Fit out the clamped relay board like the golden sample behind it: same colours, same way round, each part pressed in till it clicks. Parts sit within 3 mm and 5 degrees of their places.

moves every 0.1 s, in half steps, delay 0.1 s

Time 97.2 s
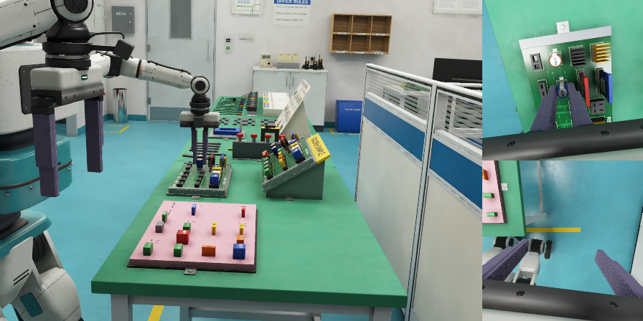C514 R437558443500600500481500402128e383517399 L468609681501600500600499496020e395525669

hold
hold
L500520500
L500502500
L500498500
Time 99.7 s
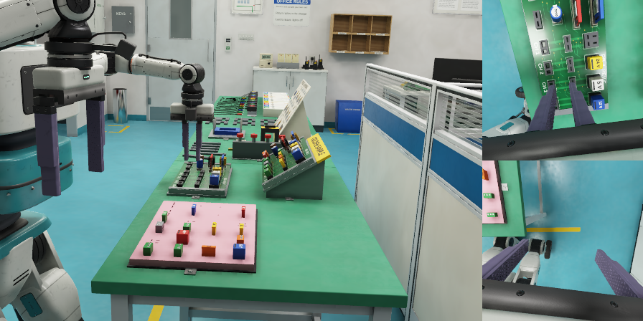C514 R437557444500600500481500402128e383517399 L463597640501600501600499496025e394524669

L487502367
L487502367
L486500369
L486500369
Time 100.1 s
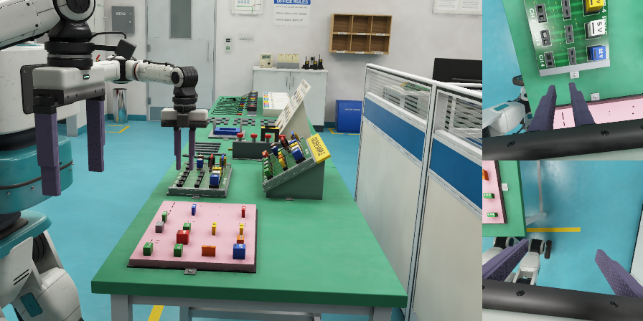C514 R437557444500600500481500402128e383517399 L461597611501600501600499496025e409532666

L488500370
L488500370
L488500370e613540422
L485502371499500502500
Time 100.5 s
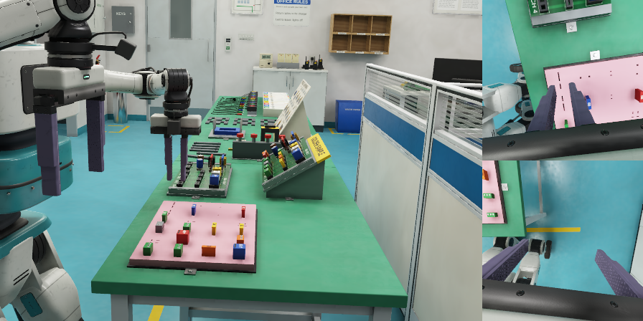C514 R437557444500600500481500402128e383517399 L458597583500600500600500496025e434542653

L487504379
L489508392e576518406
L491520421e549500436
L495532449
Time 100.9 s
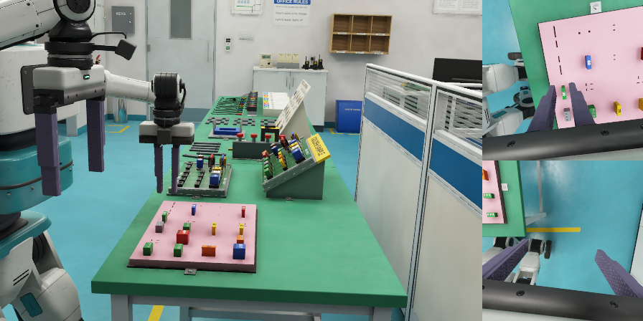C514 R437557444500600500481500402128e383517399 L456599562500600501600500496025e449546636

L498534476
L500528493
L500518500
L500508500
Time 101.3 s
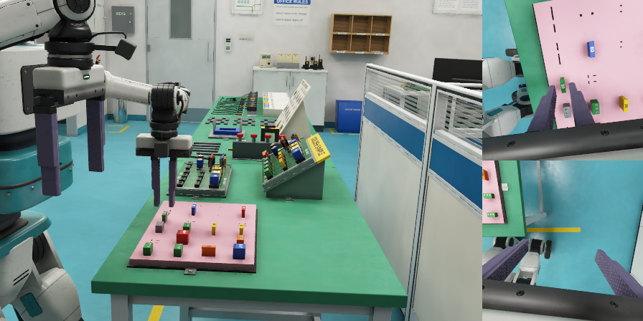C514 R437557444500600500481500402128e383517399 L455605557500600500600500496025e452549631

L500504500
hold
hold
hold
L500514500500500500493
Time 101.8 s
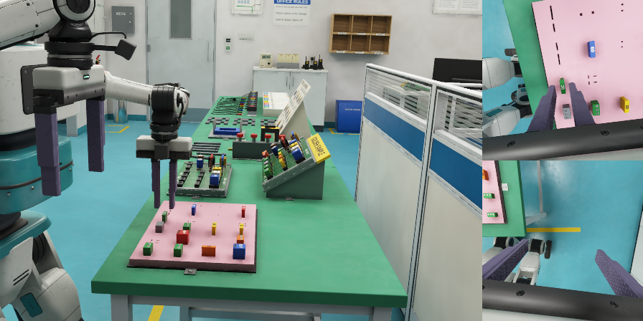C514 R437557444500600500481500402128e383517399 L455606557500600500600500496025e451549631

L500528500
L500532500
L500526500
L500516500
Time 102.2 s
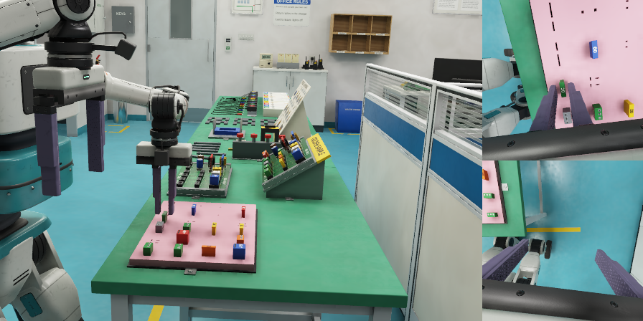C514 R437557444500600500481500402128e383517399 L455611557500600500600500496018e451551631

hold
hold
L500500500500500500482
hold
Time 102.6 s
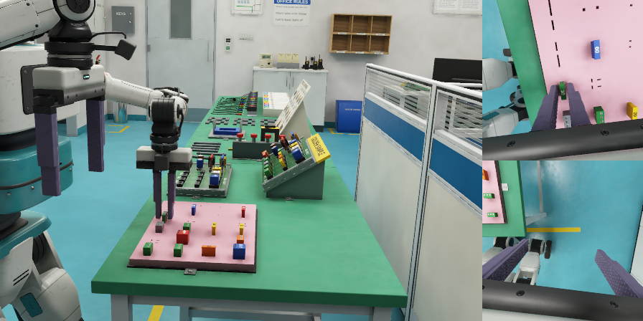C514 R437557444500600500481500402128e383517399 L455613557500600500600500496009e450552632

hold
hold
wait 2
L500488500
L500474500
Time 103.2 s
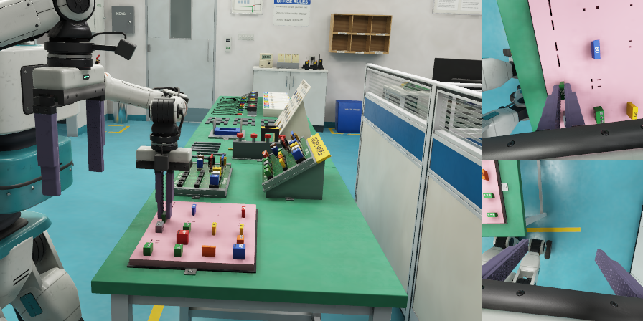C514 R437557444500600500481500402128e383517399 L455612557500600500600500496008e450551632

L500458500
L501448503
L503442515
L506442534
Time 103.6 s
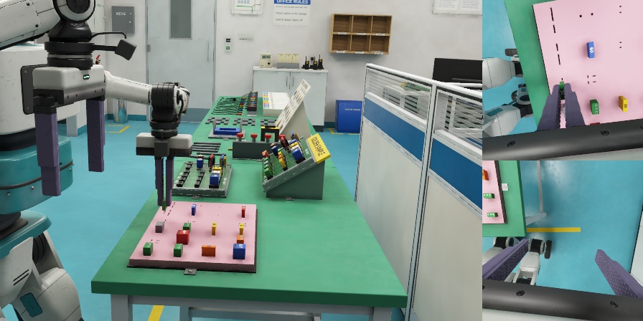C514 R437557444500600500481500402128e383517399 L455603558500600500600500496008e451548631

L507454562
L511468588
L514484606
L517496614
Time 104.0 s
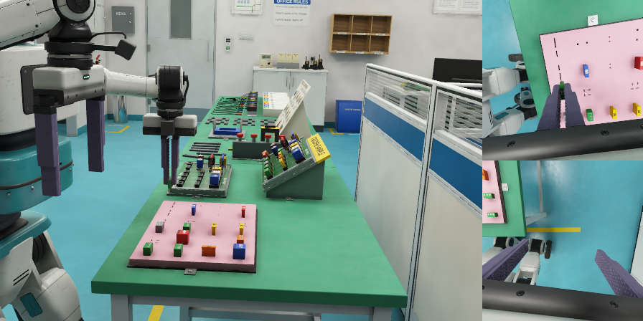C514 R437557444500600500481500402128e383517399 L458594576500600500600500496008e440541648

L518500620
L518500620
L516500619
L516500619
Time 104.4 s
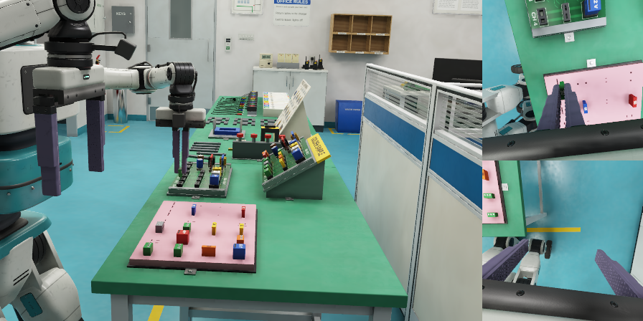C514 R437557444500600500481500402128e383517399 L462594602499600500600500496008e418535663

L518500620
L518500620
L516500619
L515500620
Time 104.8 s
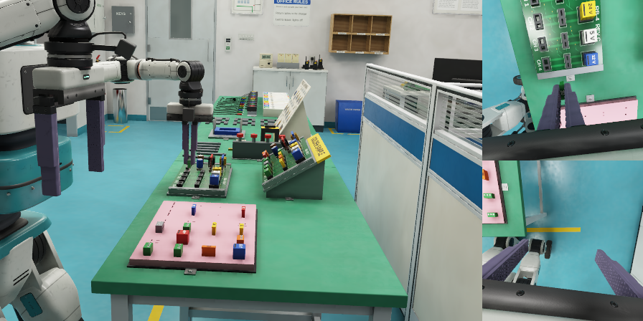C514 R437557444500600500481500402128e383517399 L465594628499600499600501496008e402528668

L518500620
L516500619e472494504
L517504614e485502503
L515508604
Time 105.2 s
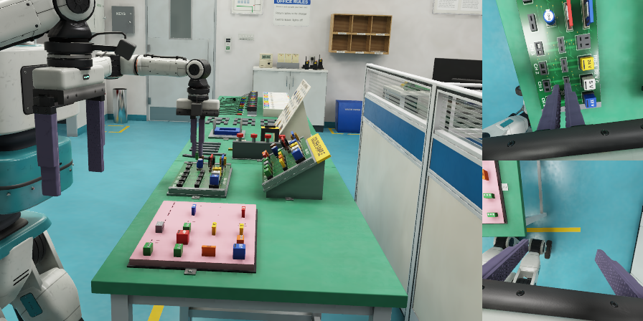C514 R437557444500600500481500402128e383517399 L469594653499600499600500496008e395526669

L512520582
L510532559
L507536532
L502534513
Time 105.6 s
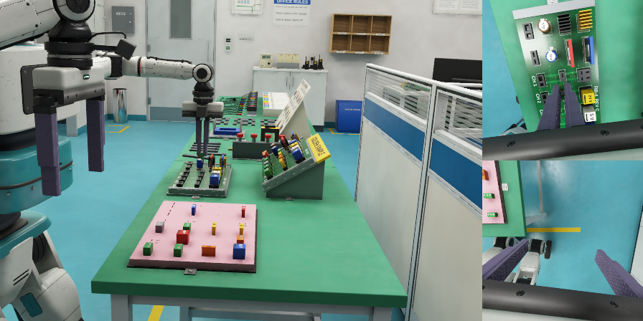C514 R437557444500600500481500402128e383517399 L471599667499600500600501496008e396526669

L501528503
L500522500
L501514498
hold
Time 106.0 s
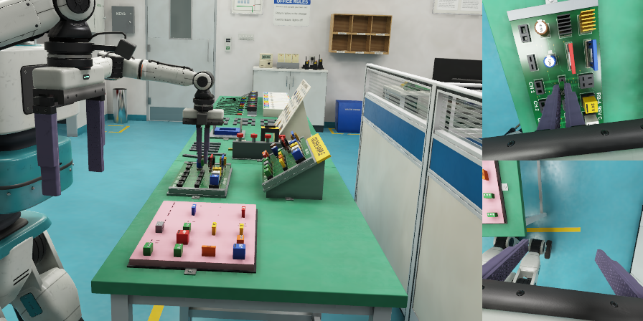C514 R437557444500600500481500402128e383517399 L471604668500600500600500496008e397527669

L500502500
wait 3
L500500500501500503500
L498502499500500504500
L500504500500500504500
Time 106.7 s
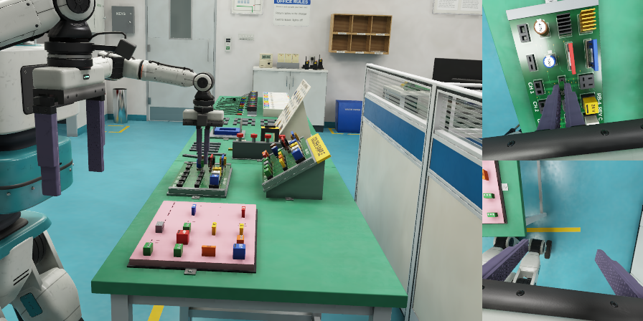C514 R437557444500600500481500402128e383517399 L471605667499600500600501496008e397527669

L500504500
L500508500
L500514500
L500522500
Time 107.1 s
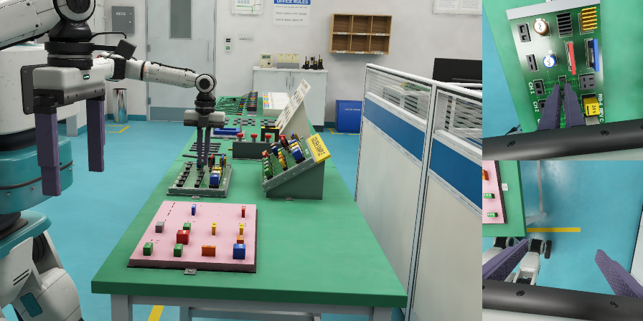C514 R437557444500600500481500402128e383517399 L471606667497600500600503496008e399527668

L500532500
L500538500
L497544501
L497544501
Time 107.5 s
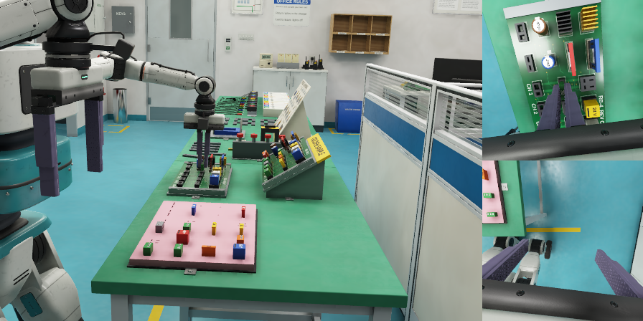C514 R437558443500600500481500402128e383517399 L471608667498600501600502496008e399527668

hold
hold
L497516501
L497502501
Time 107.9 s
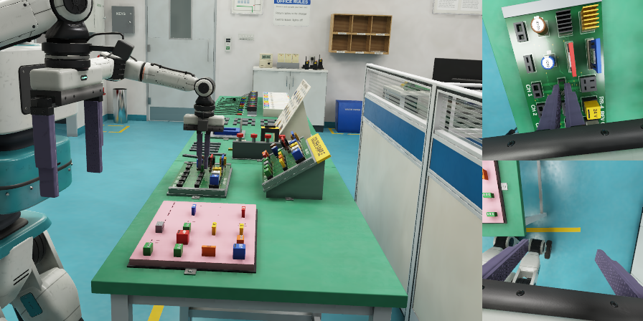C514 R437558443500600500481500402128e383517399 L471609667498600500600502496008e399527668

L498498499
hold
hold
hold
L498498499499500502510
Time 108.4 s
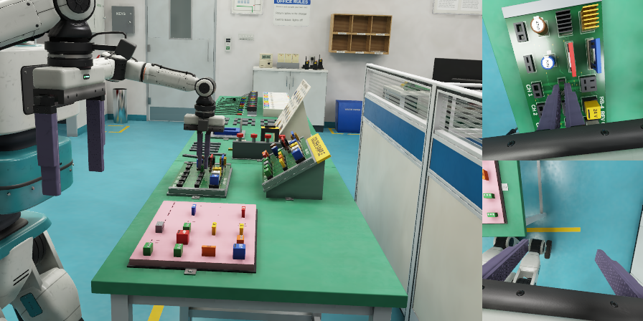C514 R437557444500600500481500402128e383517399 L471609667497600500600503496008e399527668

L498498499499500502507
hold
hold
hold
hold
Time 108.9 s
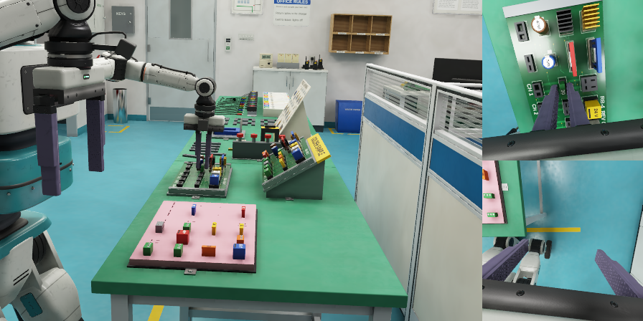C514 R437557444500600500481500402128e383517399 L471609667497600500600503496015e399527668

L502498501
L502490501
L500478500
L499466495500498500500
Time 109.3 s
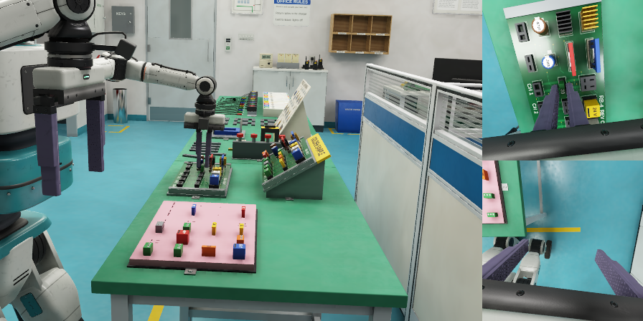C514 R437557444500600500481500402128e383517399 L471606667497600500600503496015e399527668

L502458485500496500500
L503460463500490500500
L507468437500482500510
L510484408502474501500
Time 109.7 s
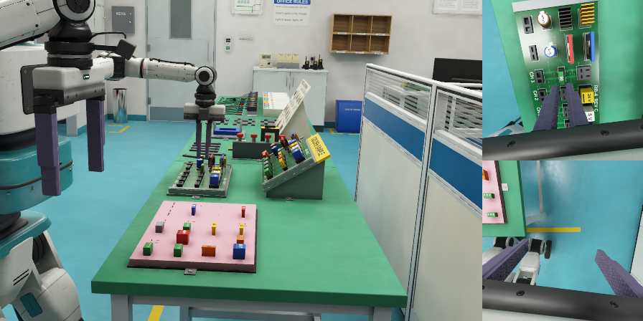C514 R437557444500600500481500402128e383517399 L472598660497600500600503504015e399527668

L510496388502468501500
L511500379500466500500
L510500376500466500500
L511500374500464500500
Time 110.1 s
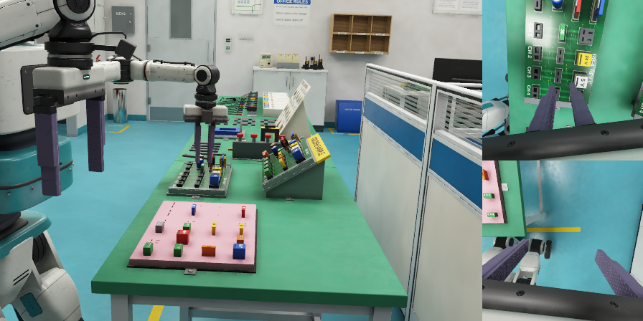C514 R437557444500600500481500402128e383517399 L474597634497600501596502528025e408531666

L512502373498464499500
L511500374498464499500e578524467
L511500374500464500500e582520460
L513500375500464500500
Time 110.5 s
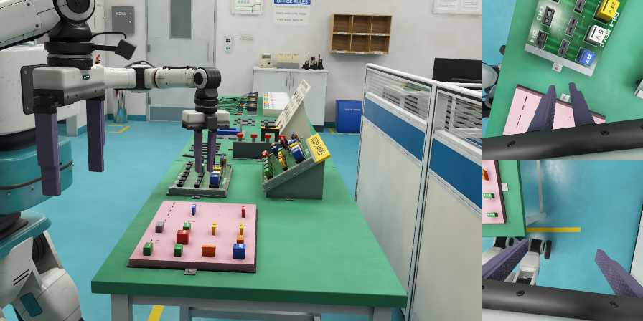C514 R437557444500600500481500402128e383517399 L476597610498600500587502549025e420536662

L511502374499464502500
L511500374498464499500
L511500374498464499500
L513500375498464499500
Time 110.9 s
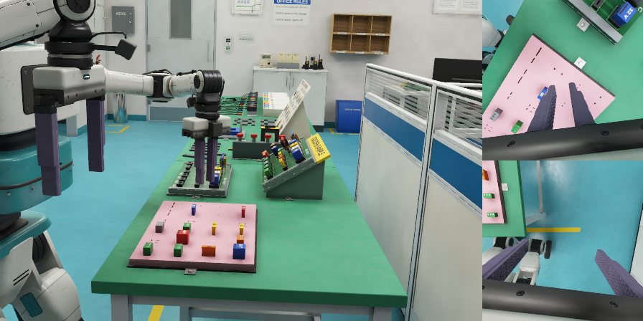C514 R437557444500600500481500402128e383517399 L479597579498600500568501573025e444542644

L513500375500464500500
L511500374500464500500
L511500374499464497500e554504392
L511500374499464497500e544498394
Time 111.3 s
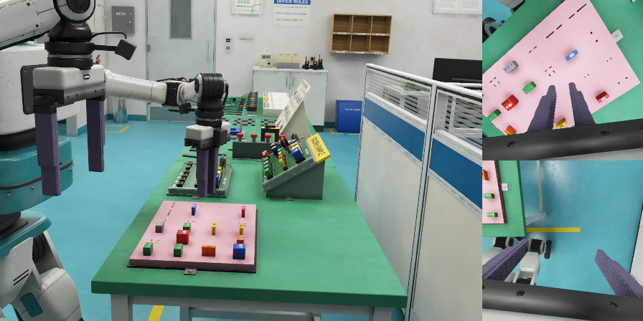C514 R437557444500600500481500402128e383517399 L481597555498600500549501587025e455545627

L511500374499464497500e535496389
L511500374498466499500
L512500377498466499500
L511504386499468497500
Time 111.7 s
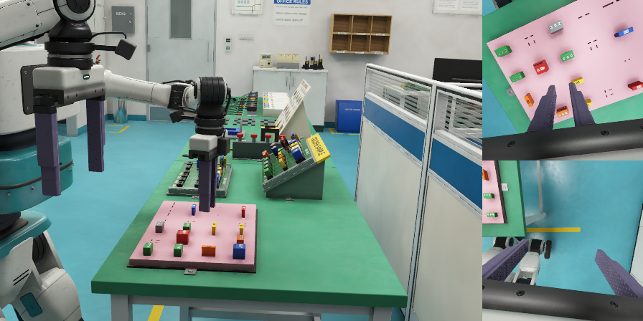C514 R437557444500600500481500402128e383517399 L484597525499600500522500598025e464544595

L509510398499472497500
L507520425499478497500
L507530453499486497500
L504534477498494499500
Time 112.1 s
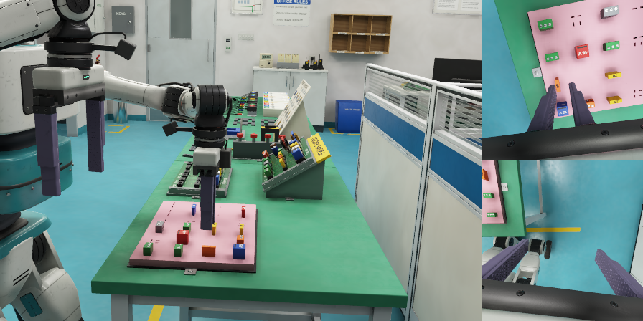C514 R437557444500600500481500402128e383517399 L485601508500600501505499600025e462544578

L502530492
L501518498
L502510501498500499500
hold
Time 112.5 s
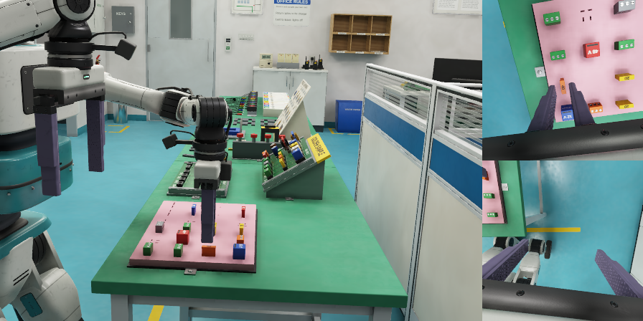C514 R437557444500600500481500402128e383517399 L485606507500600500504500600025e462546577

hold
hold
L500514500500500500493
L500528500
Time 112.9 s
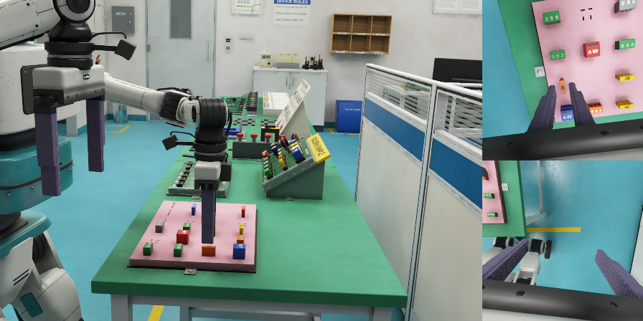C514 R437557444500600500481500402128e383517399 L486607507500600500504500600025e462547578

L500532500
L500528500
L500516500
hold
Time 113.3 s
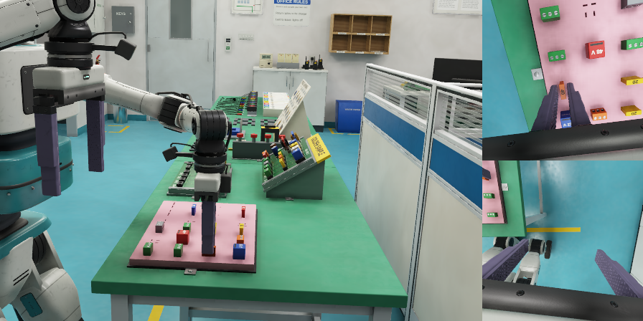C514 R437557444500600500481500402128e383517399 L486613507500600500504500600018e461550578

L500500500
L500500500500498500482
hold
hold
hold
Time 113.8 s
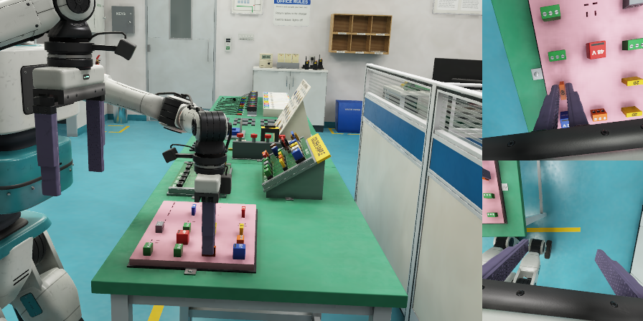C514 R437557444500600500481500402128e383517399 L486613507500600500503500600008e461550578

hold
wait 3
L500490500
L500476500e504482505
L500458500
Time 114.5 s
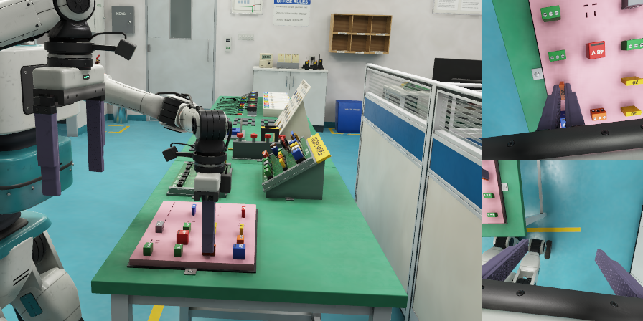C514 R437557444500600500481500402128e383517399 L486610507500600500503500600008e461549578

L500446504500502500500
L498440520500506500500
L497442537500512500500
L493452568502522501500
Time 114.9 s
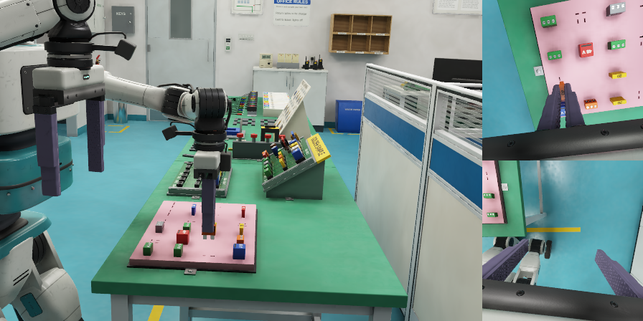C514 R437557444500600500481500402128e383517399 L485598511501600500508500600008e463543582

L488466595501532503500e508478593
L487484617501538503500e500474623
L484496630502542501500e488484627
L482502633502544501500
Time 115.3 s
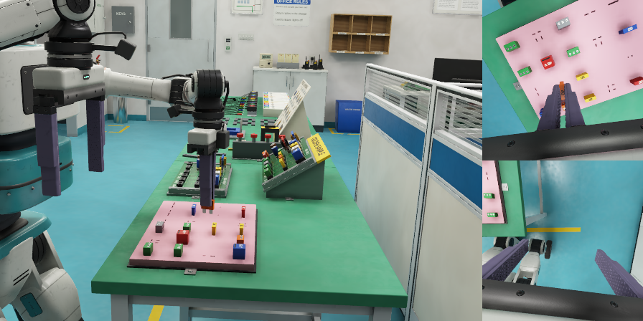C514 R437557444500600500481500402128e383517399 L483593531501600499531500595008e464540599

L484502634501544503500
L484502634501544503500
L485502633502544501500
L485502633503544502500
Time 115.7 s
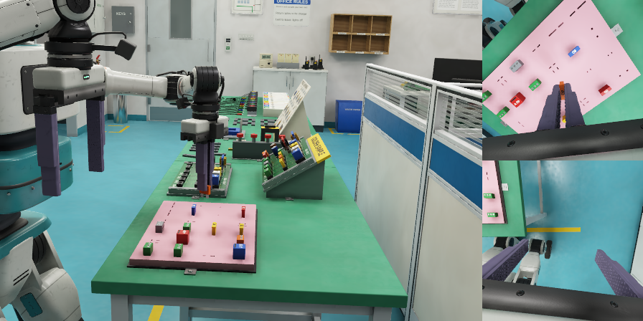C514 R437557444500600500481500402128e383517399 L479593563501600499563500578008e452540633

L484502634503544502500
L484500634502544501500
L485500633500544500500
L486500631500544500500
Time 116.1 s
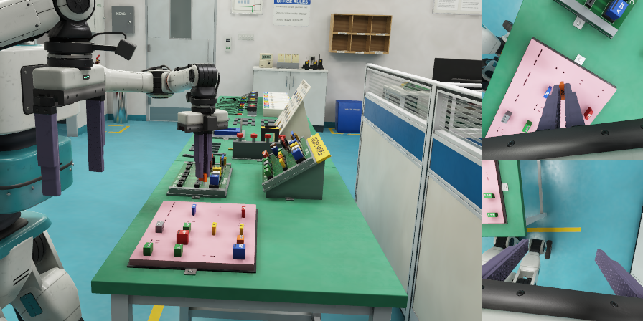C514 R437557444500600500481500402128e383517399 L476593592500600499585500553008e433537654

L485500633502544501500
L485500633503544499500
L486502631503544499500
L486504626500544500500
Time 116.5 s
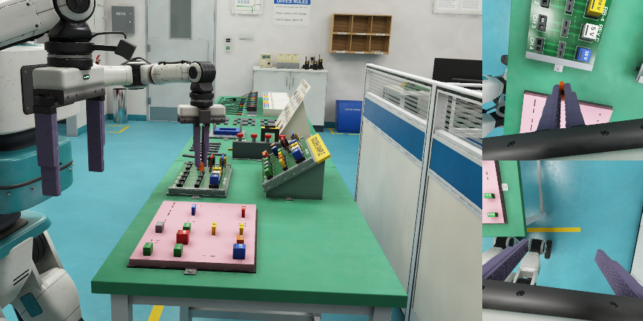C514 R437557444500600500481500402128e383517399 L473594617500600500596500527008e417533663

L487508617502540501500
L489520593503532499500
L492530565501524498500
L496536535500514500500
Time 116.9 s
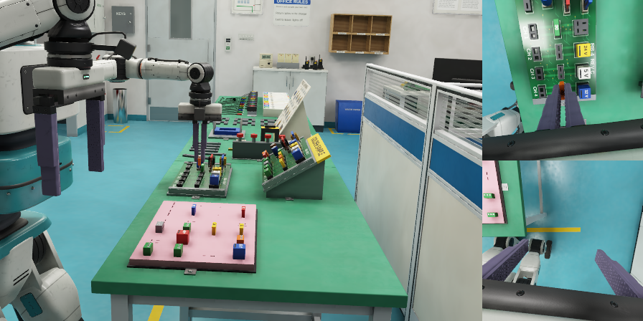C514 R437557444500600500481500402128e383517399 L470597640500600500600500500008e401528668

L499534513
L501528503
L500522500
L500512500
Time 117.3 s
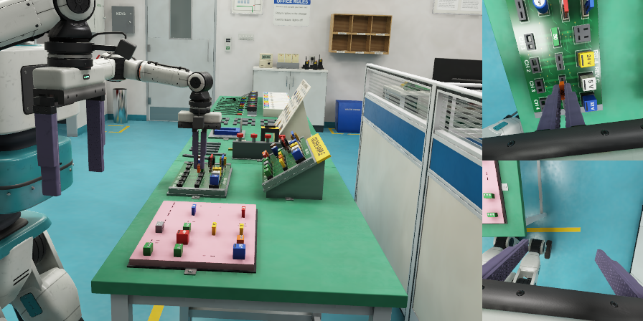C514 R437557444500600500481500402128e383517399 L470604643500600500600500496008e400528668

L500506500
hold
hold
hold
L500504500
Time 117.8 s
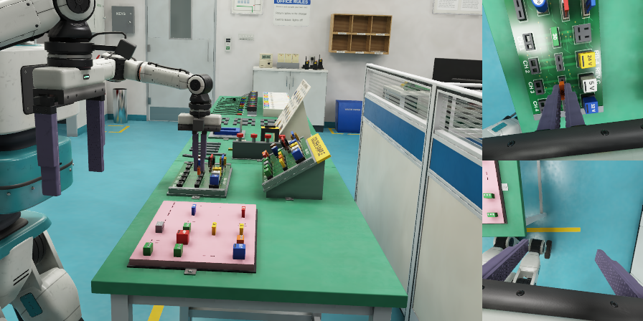C514 R437557444500600500481500402128e383517399 L470605643500600500600500496008e400528668

L500506500501500503500
L500510500
L502514501
L500522500
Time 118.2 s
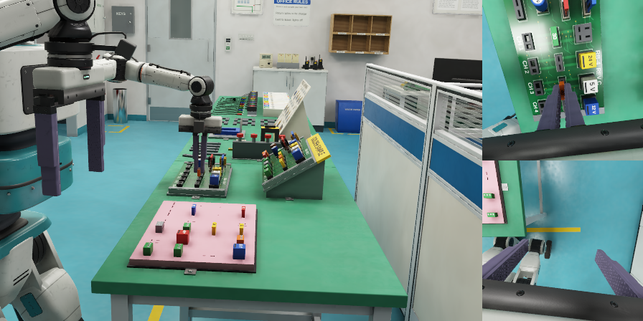C514 R437557444500600500481500402128e383517399 L470607644498600500600502496008e401528668

L500530500
L500536500
L500540500
L497540501
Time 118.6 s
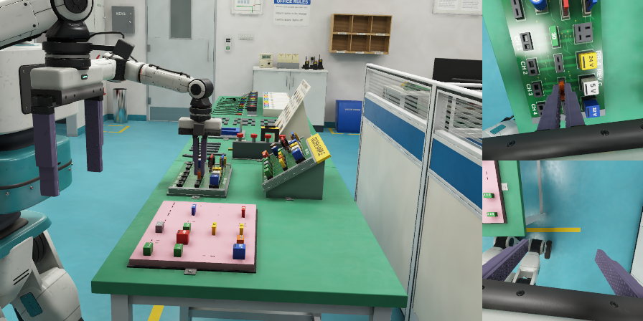C514 R437558444500600500481500402128e383517399 L470608643499600500600501496008e401528668

hold
hold
L498516499
L498502499
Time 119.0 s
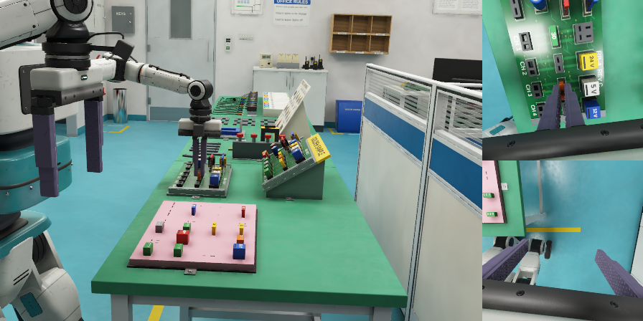C514 R437558444500600500481500402128e383517399 L470609644499600500600501496008e401528668

L498498499
hold
hold
hold
L500498500500500500510
